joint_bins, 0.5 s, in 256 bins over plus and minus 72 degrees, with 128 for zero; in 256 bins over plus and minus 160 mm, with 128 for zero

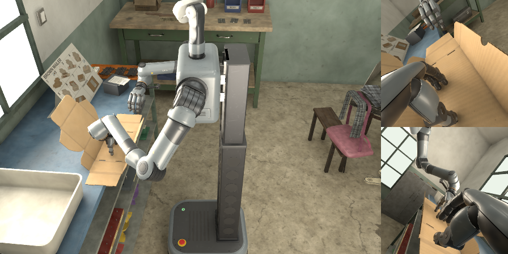R joints -19 50 5 107 127 -74 -89, 375 -254 910, 13 63 -77, 15 75 64, 28, tips 17 21 124, 25 64 125, 6 68 125, -14 67 121. L joints 27 31 -46 104 62 -66 -34, 467 -8 859, -1 -1 -100, -5 100 -1, 58, tips 17 -9 124, 27 -85 125, 6 -84 125, -16 -85 121. Torso joints 727. Base. Camera 38 1290 1981, 3 -79 -61, -100 -2 -2

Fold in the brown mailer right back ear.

151 127 121 107 126 125 130 32 128 133 127 128 127 128 128 126 128 128 126 128 128 128 128 128 128 128 128 166 128 129 128 128 128 128 128 127 129 128 128 128 128 128 128 128
